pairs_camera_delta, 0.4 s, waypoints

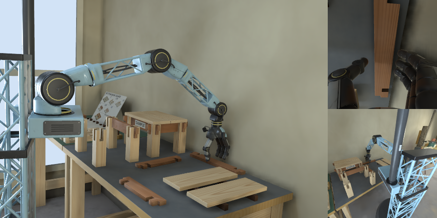R 292 270 1796, -3 99 17, 81 -7 58, 77, tips 0 -52 176, 30 49 178, 0 48 178, -30 47 178. Base. Camera 565, 5 -99 -15

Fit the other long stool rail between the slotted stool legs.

position x=+10 y=+18 z=+13 rotation rx=-0.8 ry=-1.4 rz=+0.6 grip=+9 thumb thumb_x=+0 thumb_y=+0 thumb_z=+0 index index_x=+0 index_y=+3 index_z=-1 middle middle_x=+0 middle_y=+9 middle_z=-1 ring ring_x=+0 ring_y=+16 ring_z=-2 | base forward=+0 left=+0 turn_left=+0.0
